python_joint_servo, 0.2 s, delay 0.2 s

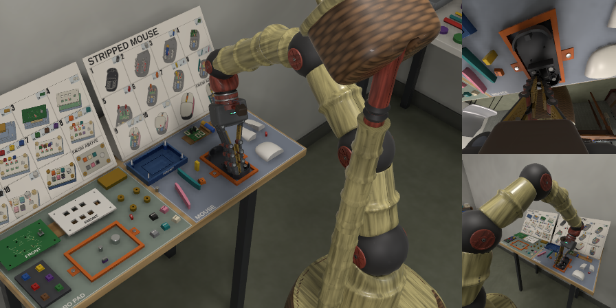R joints 2 25 24 82 5 78 1, 531 10 36, -48 10 -87, -10 -99 -6, 9. Torso joints 46. Base. Camera -556 874 1327, 59 -46 -67, -57 -82 6
arm.servo_j([0.030, 0.430, 0.411, 1.437, 0.088, 1.364, 0.015])
arm.gripper.move(0.009)
torso.move(0.046)
base.move(0.000, 0.000, 0.000)

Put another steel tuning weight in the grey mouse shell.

arm.servo_j([0.030, 0.433, 0.411, 1.435, 0.088, 1.366, 0.015])
arm.gripper.move(0.024)
